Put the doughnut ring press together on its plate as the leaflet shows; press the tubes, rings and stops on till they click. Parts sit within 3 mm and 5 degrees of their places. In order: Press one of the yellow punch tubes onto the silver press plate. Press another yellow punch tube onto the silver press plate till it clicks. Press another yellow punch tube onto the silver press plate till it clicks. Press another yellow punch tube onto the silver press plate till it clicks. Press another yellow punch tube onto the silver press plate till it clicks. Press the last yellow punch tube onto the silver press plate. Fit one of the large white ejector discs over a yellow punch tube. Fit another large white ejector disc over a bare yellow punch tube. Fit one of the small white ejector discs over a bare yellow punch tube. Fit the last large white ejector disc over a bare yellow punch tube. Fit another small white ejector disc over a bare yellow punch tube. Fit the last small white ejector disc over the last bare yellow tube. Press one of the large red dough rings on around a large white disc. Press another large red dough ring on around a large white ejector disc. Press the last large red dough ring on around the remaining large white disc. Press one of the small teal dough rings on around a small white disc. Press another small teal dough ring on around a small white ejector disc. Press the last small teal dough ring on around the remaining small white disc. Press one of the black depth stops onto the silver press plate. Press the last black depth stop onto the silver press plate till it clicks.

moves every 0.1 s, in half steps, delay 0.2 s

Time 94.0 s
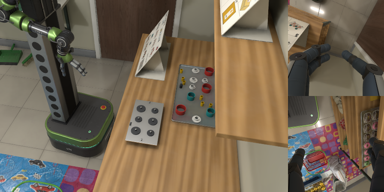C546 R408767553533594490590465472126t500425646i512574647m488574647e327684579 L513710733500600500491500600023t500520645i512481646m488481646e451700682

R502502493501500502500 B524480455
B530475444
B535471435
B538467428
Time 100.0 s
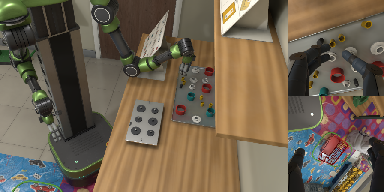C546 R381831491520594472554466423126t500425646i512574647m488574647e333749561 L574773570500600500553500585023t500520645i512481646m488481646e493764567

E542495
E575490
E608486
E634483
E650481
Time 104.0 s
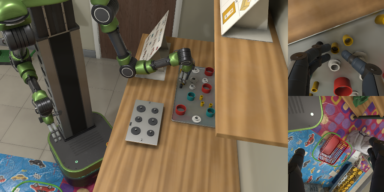C546 R381831491520594472554466423126t500425646i512574647m488574647e333749561 L574787567500600500557500582021t500520646i512482647m488482647e487766567

Lt500494500i500505500m500505500
Lt500494500i500505500m500505500
Lt500499500i500500499m500505500
Lt500500499i500500499m500505500
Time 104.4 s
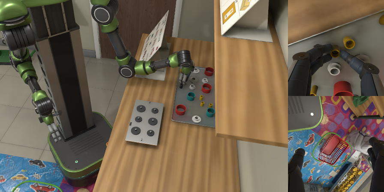C546 R381831491520594472554466423126t500425646i512574647m488574647e333749561 L574790567500600500557500582013t500515646i512485647m488486647e486766568

Lt500495498i500504499m500501499
Lt500491497i500507499m500502498
Lt500490497i500507498m500503498
Lt500492497m500504498
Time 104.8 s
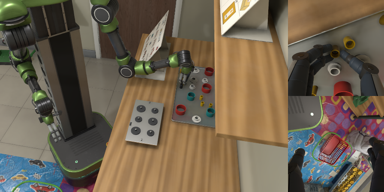C546 R381831491520594472554466423126t500425646i512574647m488574647e333749561 L574790567500600500557500582011t500515646i512485647m488489647e486766568

L500492496i500508497
L500474496
L497456494500502498500
L495444491500504498500
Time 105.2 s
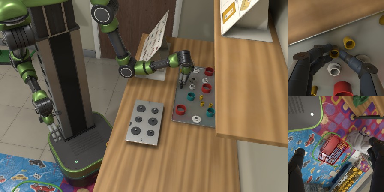C546 R381831491520594472554466423126t500425646i512574647m488574647e333749561 L574790567500600500557500582009t500513646i512485647m488488646e486766568

L485444476500512500500
L470448453500524500500
L457458433500536500500
L452468419500542500500
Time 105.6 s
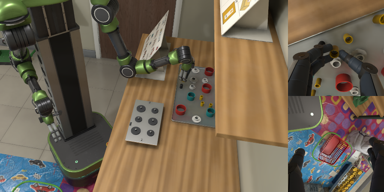C546 R381831491520594472554466423126t500425646i512574647m488574647e333749561 L573782566500600500559500581009t500513645i512485647m488488646e488766567

L453476411500546500500
L456482407500546502500
L460484404500546502500
L464484404500546500500
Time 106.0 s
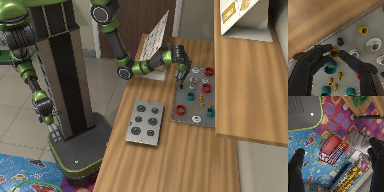C546 R381831491520594472554466423126t500425646i512574647m488574647e333749561 L566775554501600500576499565009t500513645i512485647m488488646e484767564

L466486401500546500500
L468488401500546500500
L466490403500546500500
L462490404498546500500
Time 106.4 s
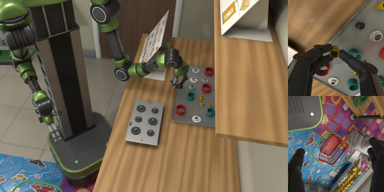C546 R381831491520594472554466423126t500425646i512574647m488574647e333749561 L560772538500600501591499542009t500513645i512485647m488488646e481767561

L457492409498546500500
L449496412498546502500
L440498419500546500500
L430500426500546500500
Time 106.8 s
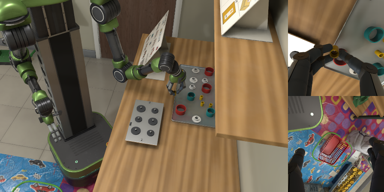C546 R381831491520594472554466423126t500425646i512574647m488574647e333749561 L553770521501600500599499516009t500513645i512485647m488488646e480767557

L422504435500546500500
L416508442500546502500
L419512449498542502500i500509497m500504499
L426518459498538502500
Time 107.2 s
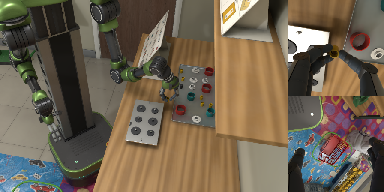C546 R381831491520594472554466423126t500425646i512574647m488574647e333749561 L542770509501600501599499488009t500512645i512485647m488489646e475768556

L444524471498528500500i500510497m500505499
L466532482500518500500m500505498
L485530490t500492497i500510496
hold
